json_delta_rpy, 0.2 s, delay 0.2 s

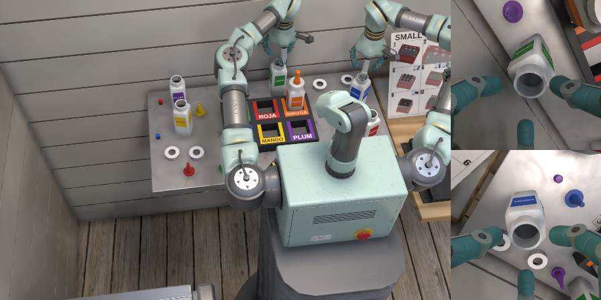R 542 -237 175, 0 0 -100, -12 99 0, 51, tips 0 -33 146, 29 17 147, -29 17 147. L 641 23 175, 10 0 -99, -99 -1 -10, 51, tips 0 34 146, 29 -17 147, -29 -17 147. Base. Camera -661 318 1497, 58 -5 -81, -11 -99 -2

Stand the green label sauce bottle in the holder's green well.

{"left": {"position": {"x": 0.4, "y": 1.1, "z": 0.0}}}
